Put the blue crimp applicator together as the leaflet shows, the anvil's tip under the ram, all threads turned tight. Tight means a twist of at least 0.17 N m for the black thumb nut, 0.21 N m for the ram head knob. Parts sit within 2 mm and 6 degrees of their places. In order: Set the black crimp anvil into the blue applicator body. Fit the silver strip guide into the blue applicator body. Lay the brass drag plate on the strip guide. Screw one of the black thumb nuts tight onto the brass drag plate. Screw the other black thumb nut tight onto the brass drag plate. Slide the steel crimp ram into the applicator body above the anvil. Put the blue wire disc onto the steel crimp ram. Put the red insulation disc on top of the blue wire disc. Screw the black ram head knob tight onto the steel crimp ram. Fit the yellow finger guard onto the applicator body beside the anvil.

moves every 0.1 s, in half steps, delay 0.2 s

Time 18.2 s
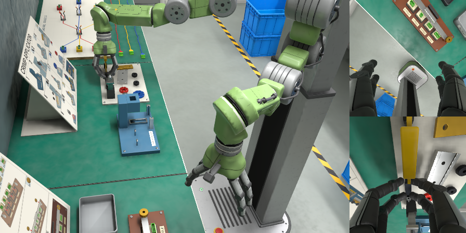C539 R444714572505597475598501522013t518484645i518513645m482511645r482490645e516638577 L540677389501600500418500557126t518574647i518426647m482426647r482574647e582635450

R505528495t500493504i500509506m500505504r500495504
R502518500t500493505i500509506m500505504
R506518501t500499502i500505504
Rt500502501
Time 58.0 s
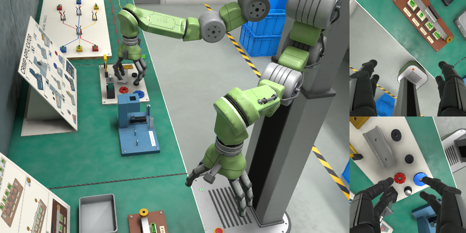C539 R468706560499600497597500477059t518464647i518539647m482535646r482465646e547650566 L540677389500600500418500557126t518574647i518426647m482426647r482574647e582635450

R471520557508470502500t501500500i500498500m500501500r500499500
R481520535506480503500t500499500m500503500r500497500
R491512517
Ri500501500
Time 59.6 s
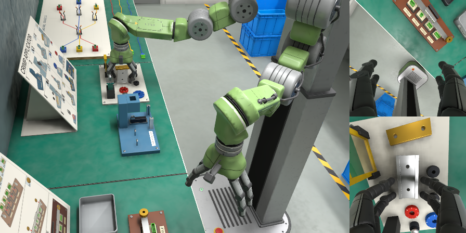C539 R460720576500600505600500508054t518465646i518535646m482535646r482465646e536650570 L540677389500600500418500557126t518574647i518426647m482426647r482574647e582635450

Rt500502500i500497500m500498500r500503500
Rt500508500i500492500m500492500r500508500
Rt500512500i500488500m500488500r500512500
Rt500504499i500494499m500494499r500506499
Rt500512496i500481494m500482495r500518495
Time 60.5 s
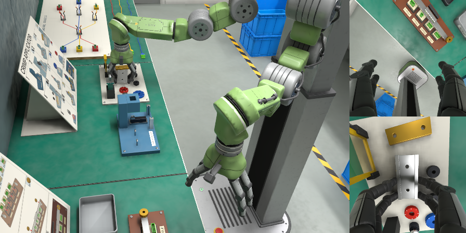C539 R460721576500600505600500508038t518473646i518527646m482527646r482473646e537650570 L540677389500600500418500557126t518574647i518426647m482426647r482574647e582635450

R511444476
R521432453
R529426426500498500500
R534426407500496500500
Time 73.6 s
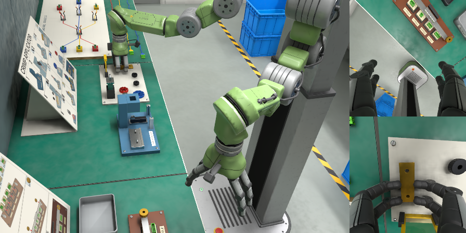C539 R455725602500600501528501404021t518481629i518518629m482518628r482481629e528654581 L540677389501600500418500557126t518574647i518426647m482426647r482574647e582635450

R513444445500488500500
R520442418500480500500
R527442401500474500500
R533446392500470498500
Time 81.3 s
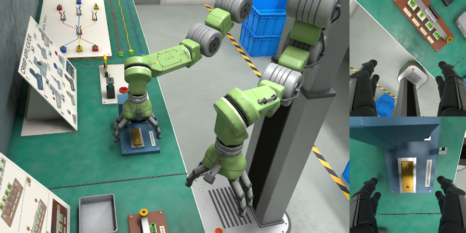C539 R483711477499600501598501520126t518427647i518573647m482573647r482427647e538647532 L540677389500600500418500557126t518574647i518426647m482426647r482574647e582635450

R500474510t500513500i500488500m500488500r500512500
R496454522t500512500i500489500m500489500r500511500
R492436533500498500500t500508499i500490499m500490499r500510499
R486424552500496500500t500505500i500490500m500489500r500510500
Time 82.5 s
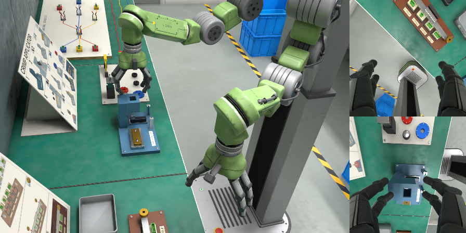C539 R476688515499600499596501528070t518453647i518539647m482539647r482461647e541644550 L540677389500600500418500557126t518574647i518426647m482426647r482574647e582635450

R499546622502492500500t500510500i500495500m500495500r500505500
R501552620502494500500t500512500i500494500m500495500r500506500
R504556619502494500500t500512500
R505554609500494500500t500506498i500488497m500488497r500512497
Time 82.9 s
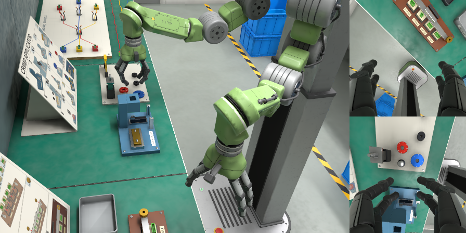C539 R475696540499600499594501533048t518464647i518528647m482528647r482472647e547648560 L540677389500600500418500557126t518574647i518426647m482426647r482574647e582635450

R508548593t500502500i500499500m500499500r500501500
R509542571502498500500t500502500
R507534550502498500500
R505522529502498500500
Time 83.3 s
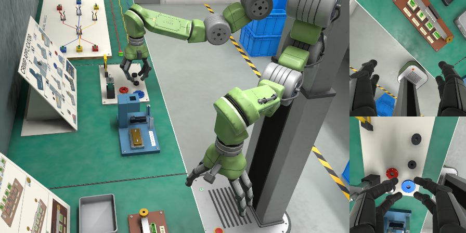C539 R476707561500600499593501536033t518473646i518522646m482522646r482478646e552652566 L540677389500600500418500557126t518574647i518426647m482426647r482574647e582635450

R504508513i500501500r500499500
hold
hold
hold
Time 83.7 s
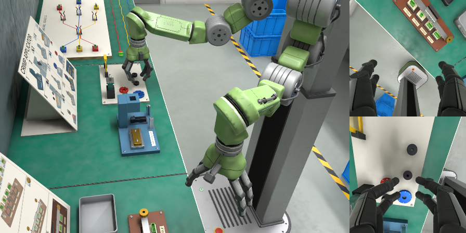C539 R477711566500600499593500537034t518475646i518525647m482525647r482475647e554654568 L540677389500600500418500557126t518574647i518426647m482426647r482574647e582635450

hold
hold
R502500500
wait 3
R502510500
R502520500
R500532500
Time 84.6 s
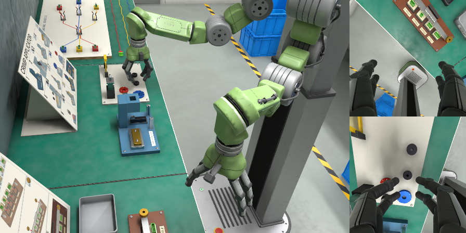C539 R477711566500600500593500537034t518475646i518525647m482525647r482475647e554654568 L540677389500600500418500557126t518574647i518426647m482426647r482574647e582635450

R500536500
R500534500
R502524500
R502512502
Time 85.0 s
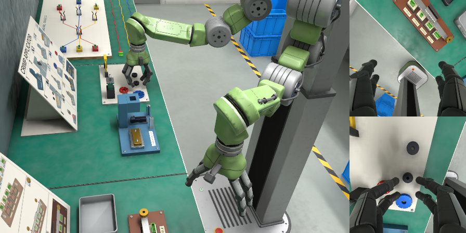C539 R477717566500600500593500537034t518475646i518525647m482525647r482475647e554655568 L540677389500600500418500557126t518574647i518426647m482426647r482574647e582635450

hold
hold
R502500500
Rt500502500i500497500m500497500r500503500
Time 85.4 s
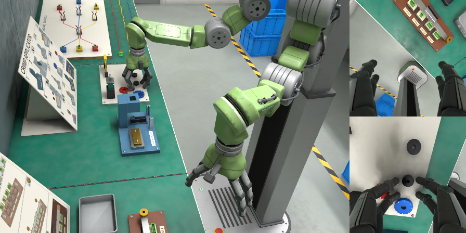C539 R477720566500600500593500537034t518475646i518525647m482525647r482475647e554656568 L540677389500600500418500557126t518574647i518426647m482426647r482574647e582635450

Rt500508500i500491500m500491500r500509500
Rt500502500i500496499m500496499r500504499
Rt500511496i500483494m500483494r500517494
Rt500521491i500470486m500470486r500530486
Rt500528486i500463479m500463479r500537479
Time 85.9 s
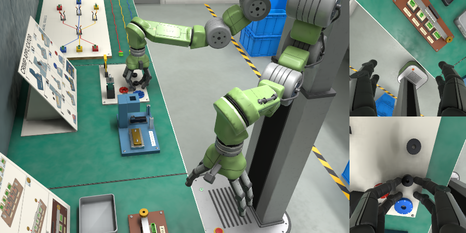C539 R477721566500600500593500537024t518480646i518519646m482519646r482481646e554656568 L540677389500600500418500557126t518574647i518426647m482426647r482574647e582635450

Rt500527487i500465480m500475485r500525485
Ri500464480m500477486r500523486
hold
Rm500477487r500523487
R502496500
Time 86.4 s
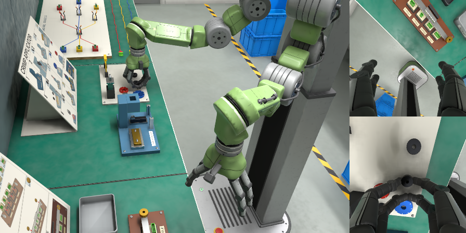C539 R477721566500600500593500537018t518483645i518516645m482505641r482495641e554656568 L540677389500600500418500557126t518574647i518426647m482426647r482574647e582635450

R502482498
R503464493500498500500t500525488i500466481m500478487r500522487
R505448474500496500500
R511438451500492500500t500524489i500467483m500480488r500520488
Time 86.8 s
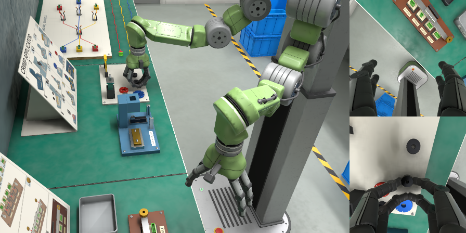C539 R477718565500600500593500537018t518483645i518516645m482505642r482495642e554656568 L540677389501600500418500557126t518574647i518426647m482426647r482574647e582635450

R520432427500488500500t500523489i500468483
R530432408500486500500t500523490i500468484m500481489r500519489
R536438397500484498500t500522490i500468484
R541446392498482498500
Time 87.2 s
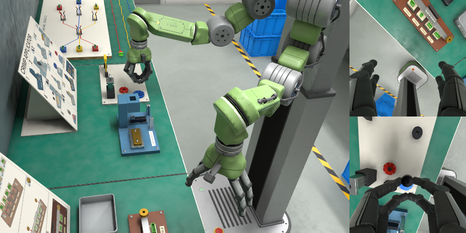C539 R480705554499600500590501543018t518483645i518516645m482505642r482495642e555653566 L540677389501600500418500557126t518574647i518426647m482426647r482574647e582635450

R544456386498480498500
R547466385498480500500t500521490i500469484m500483490r500518490
R549478383498480500500t500520491i500470485r500517491
R547488381498480498500m500483491
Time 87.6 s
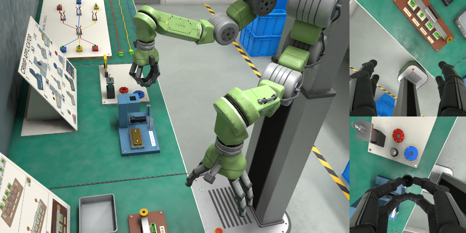C539 R488695531499600500584500555018t518483645i518517645m482505642r482495642e557650562 L540677389501600500418500557126t518574647i518426647m482426647r482574647e582635450

R542504380498480498500
R531520380498482500500
R507540387498484500500
R481554399498484500500
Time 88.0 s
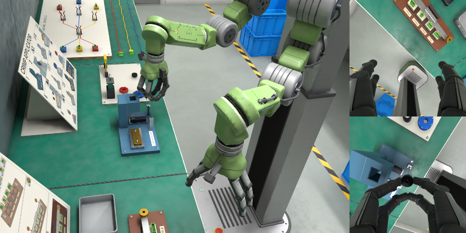C539 R496694506500600501575500566018t518483645i518517645m482505642r482495642e555648555 L540677389500600500418500557126t518574647i518426647m482426647r482574647e582635450

R458556425496488499500
R446550451496492501500
R452540476496496501500
R465530491t500519492i500471486m500484491r500516491
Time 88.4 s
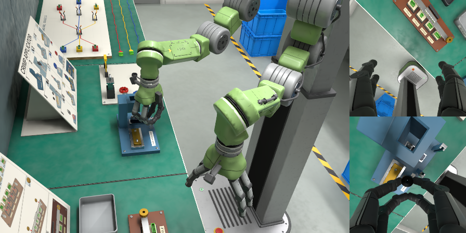C539 R491705487501600501569499573018t518483645i518517645m482505642r482495642e546649542 L540677389500600500418500557126t518574647i518426647m482426647r482574647e582636450

R482516501
R493506503
hold
hold
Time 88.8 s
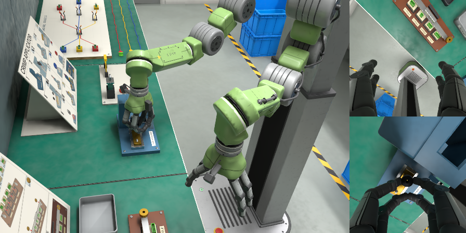C539 R485710484501600500568500574018t518483646i518516645m482505642r482495642e540649538 L540677389500600500418500557126t518574647i518426647m482426647r482574647e582635450

hold
R502502502
R502506502
R502508502
R502506502
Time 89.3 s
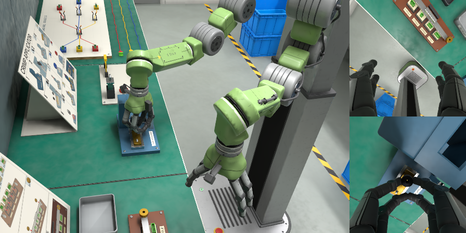C539 R485710484500600499568500574018t518482646i518516645m482505642r482495642e540649538 L540677389500600500418500557126t518574647i518426647m482426647r482574647e582635450

R502506502
R502506502
R502504502
hold
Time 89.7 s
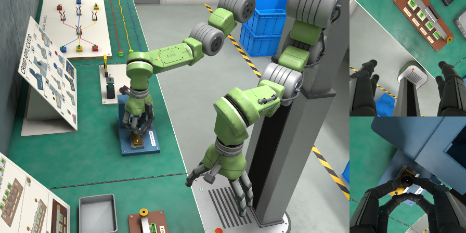C539 R485712484500600499568500574018t518482646i518516645m482505642r482495642e541649538 L540677389500600500418500557126t518574647i518426647m482426647r482574647e582635450

hold
R498500498500534500500
R495500495500570500500
R491498494500586500500
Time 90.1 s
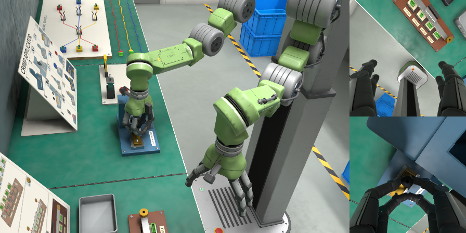C539 R485713484500600499568500574018t518482646i518516645m482505642r482495642e541649538 L540677389500600500418500557126t518574647i518426647m482426647r482574647e582635450

R491500496500580500500
R494500499498552500500i499472487m500485492r500515492
hold
hold
